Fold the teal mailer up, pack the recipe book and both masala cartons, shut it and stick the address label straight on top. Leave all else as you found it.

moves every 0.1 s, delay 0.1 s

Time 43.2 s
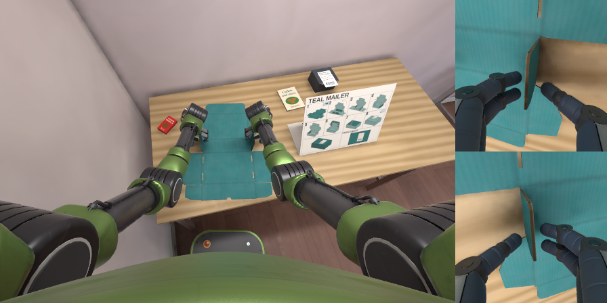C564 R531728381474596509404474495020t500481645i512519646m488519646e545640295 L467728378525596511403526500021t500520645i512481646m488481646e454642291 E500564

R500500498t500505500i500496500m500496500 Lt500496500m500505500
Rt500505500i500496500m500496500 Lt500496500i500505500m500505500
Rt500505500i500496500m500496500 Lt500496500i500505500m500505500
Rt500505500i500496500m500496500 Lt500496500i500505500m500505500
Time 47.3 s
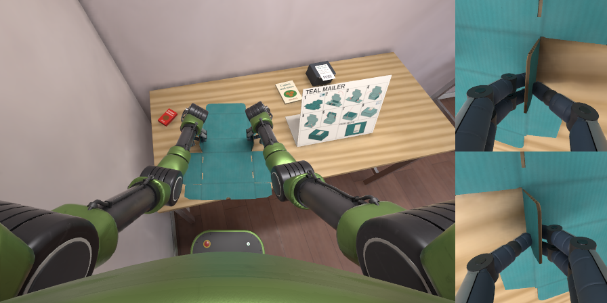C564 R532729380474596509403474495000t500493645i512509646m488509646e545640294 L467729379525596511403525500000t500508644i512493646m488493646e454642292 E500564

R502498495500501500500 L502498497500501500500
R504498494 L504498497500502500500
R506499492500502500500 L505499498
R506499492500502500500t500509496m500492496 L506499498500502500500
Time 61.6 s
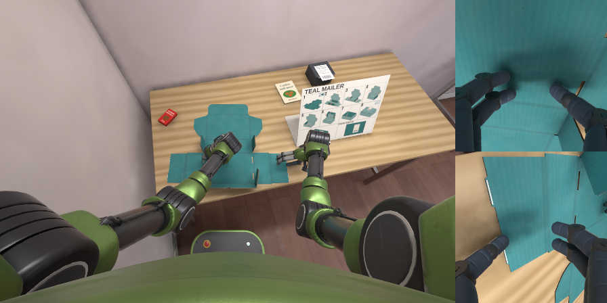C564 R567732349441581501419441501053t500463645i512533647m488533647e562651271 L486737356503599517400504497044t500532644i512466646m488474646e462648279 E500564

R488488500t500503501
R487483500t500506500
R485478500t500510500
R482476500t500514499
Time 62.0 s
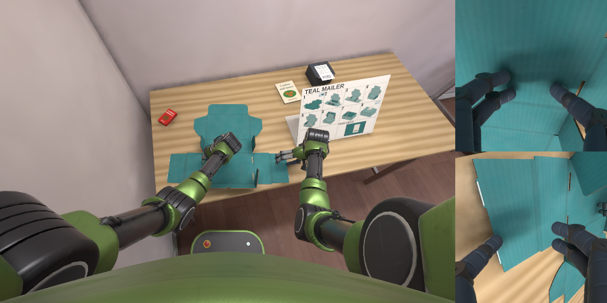C564 R565728349441581501419441501061t500455646i512533647m488533647e560652269 L486737356503599516400504497044t500532644i512466646m488474646e462648279 E500564

R478477500t500518499
R475479500t500520498
R475484500t500523498
R480491500t500524497
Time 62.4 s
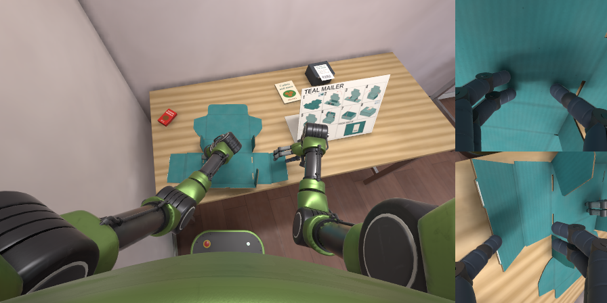C564 R560719349443582501418443501060t500456646i512533647m488533647e558653266 L486737356503599517400503497044t500532644i512467646m488474646e461648279 E500564

R499499500t500522497
R521507500
R535521500t500504500
R536534501t500491502
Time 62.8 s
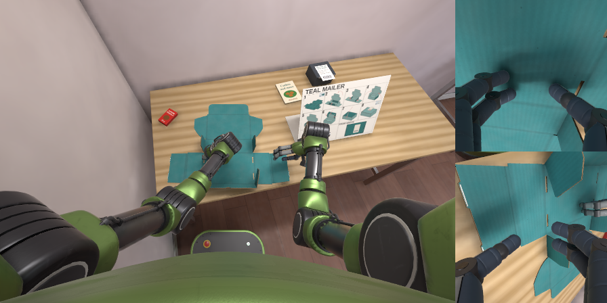C564 R563718349441580501420441501036t500479643i512533647m488533647e560653266 L487737356504599517400504497043t500530644i512465646m488474646e463648279 E500564

R525543500t500487503
R513541500t500488502
R504528501t500493501
R500515501
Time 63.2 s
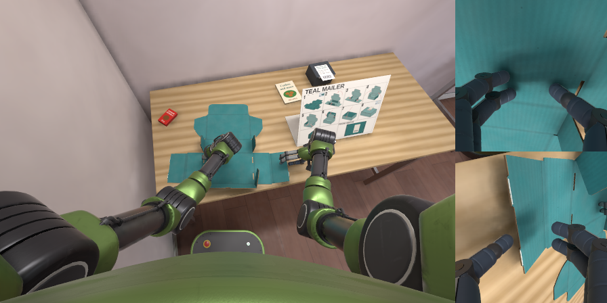C564 R570731349439579500421439501048t500468645i512533647m488533647e563651271 L486737356503599517400504497044t500531644i512466646m488474646e462648279 E500564

R499505501 Lt500496500i500507500
hold
Rt500498500
hold
R496501501t500497501 Lt500494500i500509500m500501500
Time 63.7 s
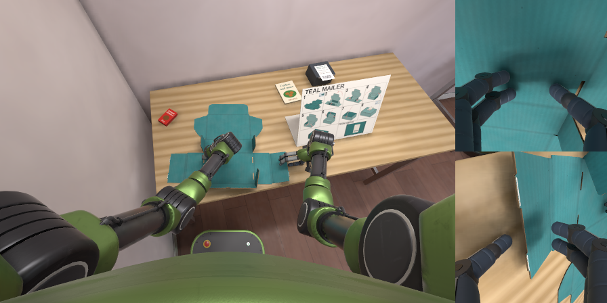C564 R571733349440580501420440501048t500468645i512533647m488533647e563651272 L487737356504599517400504497044t500531643i512466645m488474646e462648279 E500564

R492502501 Lt500493500m500502500
R485502501t500497501 Lt500492500
R478501501t500497501
R474496501t500496501 Lt500493500
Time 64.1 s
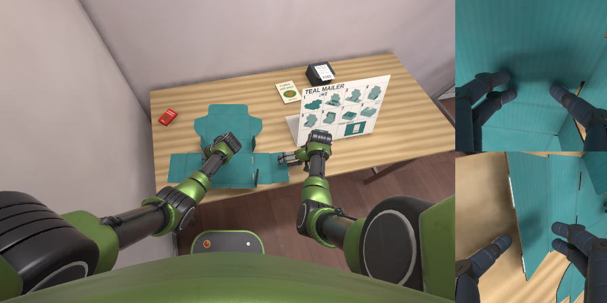C564 R568733349440580501420440501049t500467645i512533647m488533647e563651271 L486737356504599517400504497043t500531643i512466645m488476646e462648279 E500564

R474487500
R473476501500500502500t500497500 Lt500494501i500508500m500499500
R471466501500500504500t500500499 Lt500495501
R466462501500500506500t500502499 Lm500498500
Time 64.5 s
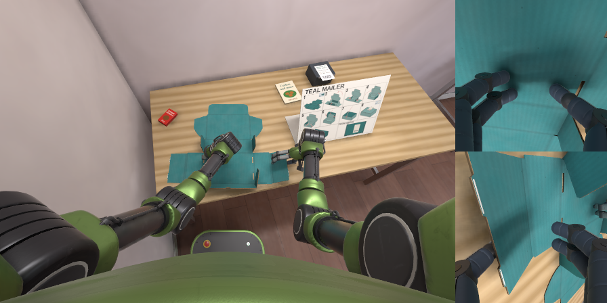C564 R560728349440580501420440501053t500463646i512533647m488533647e560652268 L486737356504599516400504497043t500531643i512466645m488476646e462648278 E500564

R463460501500500507500 Li500507500
R461461501500500509500t500503500
R460464501500499509500t500504500
R461468501499499509500 Lt500494500i500508500m500501500
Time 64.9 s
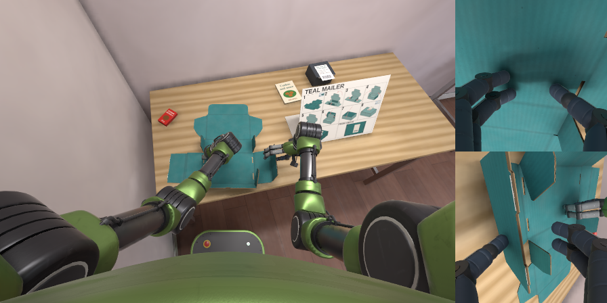C564 R549716349435576502424435501053t500463645i512533647m488533647e558653264 L486737356503599517400504497044t500531644i512466645m488474646e462648279 E500564

R462473501499500508500t500504500
R469480501499500507500 Li500509500
R479488501
R500498501500500501500t500502500 L499509497
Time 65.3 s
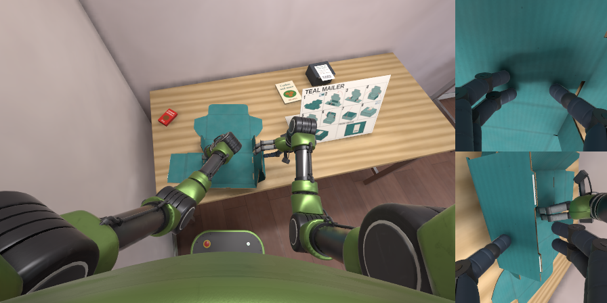C564 R536705349428569501431428501050t500466646i512533647m488533647e556653263 L487737356504599517400504497043t500531643i512466645m488475646e462648279 E500564

R528507501500500497500 L500499497
R548512501500500494500 L500485496t500496501i500507500m500498500
R554512500500500492500 L500468495t500504502i500498501m500492501
R550503498500500489500t500502500i500499500m500499500 L496456486500501495500t500514502i500487501m500485501
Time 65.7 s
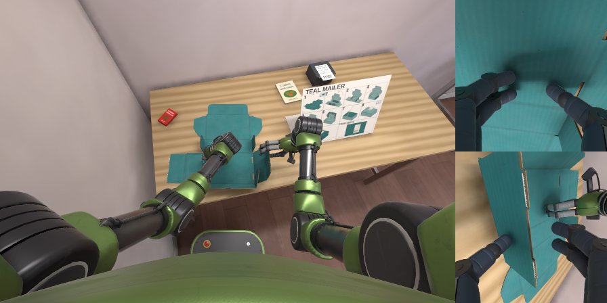C564 R545707348430571501429430501048t500467646i512533647m488533647e557653262 L487734354504599516400505497036t500527644i512473646m488475646e461648275 E500564

R544490498501500485500t500505499i500496499m500496499 L486457466499501490500t500516501i500485501m500484501
R523480500501500482500t500508498i500494499m500494499 L477464449498502485500m500488500
R490476504502501480500t500508498i500493499m500493499 L472471441497502482500
R459485506504502479500t500499501i500498501m500498501 L471477443496503481500
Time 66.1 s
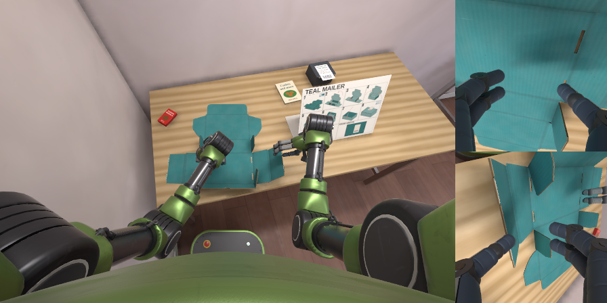C564 R558705348443582501418443501039t500473644i512529646m488529646e558653263 L482721343516598515401516499067t500543645i512459647m488459647e452653262 E500564

R441502507505503478500t500500501i500499501m500499501 L472481449496503482500
R435519507506504478500t500496502i500501501m500501501 L474483454496502482500
R435531506506504479500 L475485457497502483500
R438537505506503480500t500498500 L475487458496502482500
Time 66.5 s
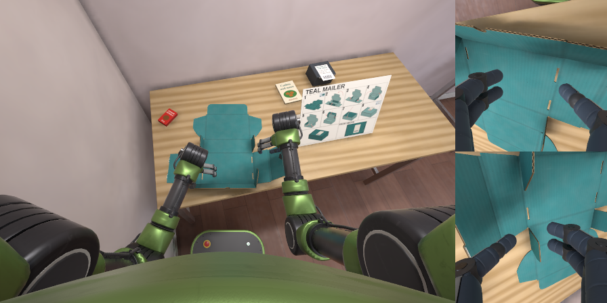C564 R541706351466594508406465502038t500472645i512528647m488528647e554653262 L474715327536593510407537500069t500544645i512458647m488457646e443654242 E500564

R441542504506503481500 L474490457496503480500
R447547503505502483500 L475497461496502479500
R455554502505502485500 L477507466497500479500
R467555502504502489500 L481522478498496481500
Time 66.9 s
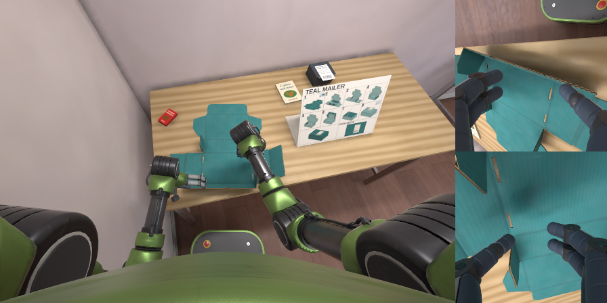C564 R522721354487598514401487503039t500471645i512528647m488528647e547652267 L466712313557582504418557500069t500544645i512458647m488457646e443652226 E500564

R481552501 L487537492498491483500
R493542499t500497500i500503500m500503500 L492539507499485488500
R499530498500500499500 L496529518500478493500
R501518498 L498515520500478498500
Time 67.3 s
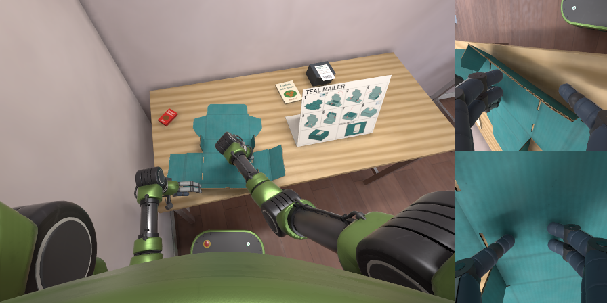C564 R515736354496598517400495505040t500471644i512528647m488529647e539649275 L462722311571570510431571490069t500544645i512458647m488457646e449651223 E500564

Rt500497502 L500507514
Rt500497502i500504501 L500503508
Rt500496503i500505502
hold
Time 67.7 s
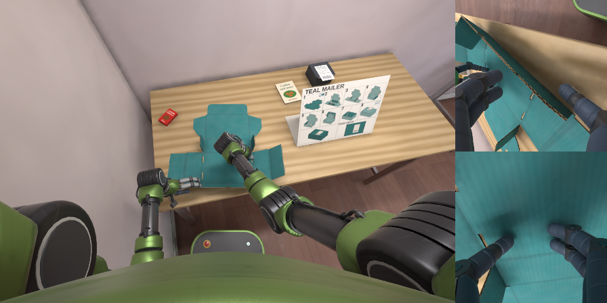C564 R515737356497598518400496505042t500470644i512528645m488531647e538648279 L462725317569569521434572480069t500544645i512458647m488457646e449652227 E500564

Ri500506502
Rt500495503i500507503
hold
Rt500494503i500508503 L501500502
Ri500509503 L501501504
Rt500493503
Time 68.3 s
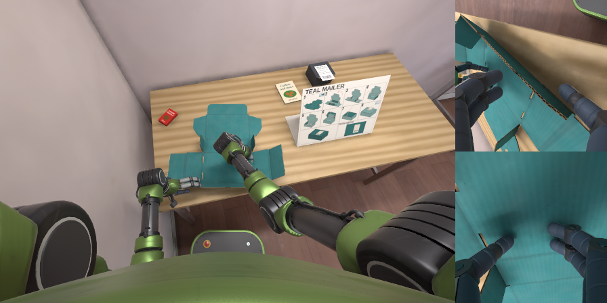C564 R515736356498598517400497505042t500470645i512528646m488531647e538648279 L462725317569569522434572479069t500544645i512458647m488457646e449652227 E500564

Ri500510503
Rt500492503i500511503
Ri500512503
hold
Rt500491503i500513503 L501500502
Ri500514503 L499497511
Rt500490503i500515503 L497491522500501500500
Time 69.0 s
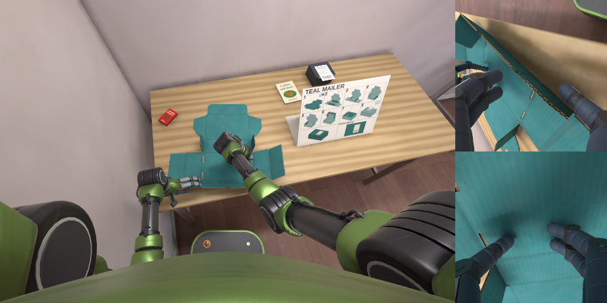C564 R515736356498598517400497505042t500470645i512528646m488531647e538648279 L462725318569569522434572479069t500544645i512458647m488457646e448652227 E500564

L499488534500504500500
Rt500489502i500516502 L504488539499508501500
L512489540499511501500
Rt500489502i500516502 L521491537500512501500
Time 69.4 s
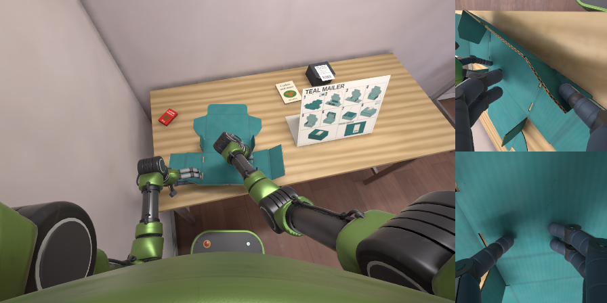C564 R515736356498598517400497505043t500469646i512529646m488531647e538648279 L462721328569570518432572483069t500544645i512458647m488457646e447654236 E500564

Rt500489502 L529493530500513501500
Rt500489502i500516502 L536495522500513501500
L540497512500513500500
L542499502500513498500
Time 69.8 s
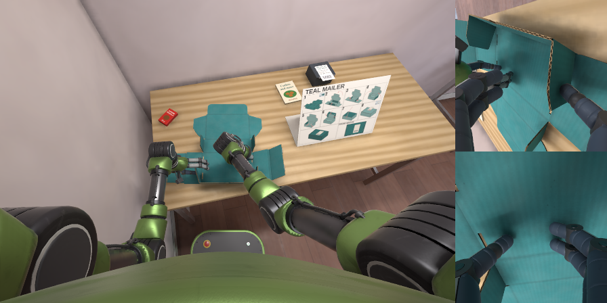C564 R515736356498598517400497505044t500469645i512530646m488531647e538648279 L471719336570571507430571493070t500545645i512458647m488457646e445655248 E500564

Rt500488502 L541502492500513497500
L538505484500513497500
L531508480500512497500t500499501
L524511478499510497500
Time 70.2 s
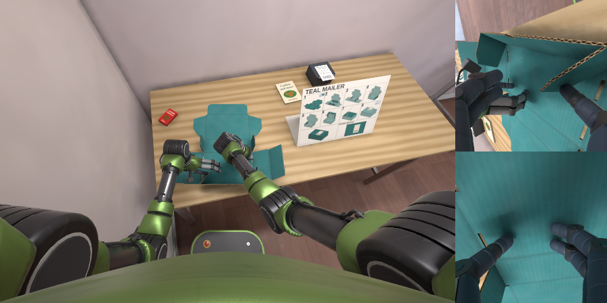C564 R515736356498598517400497505045t500469645i512531646m488531647e538648279 L485719333572569497431573504070t500545645i512458647m488457646e445654251 E500564

L516510483499507498500
Rt500487502 L509507489t500499500
L497499504500499500500
L486491518500493501500
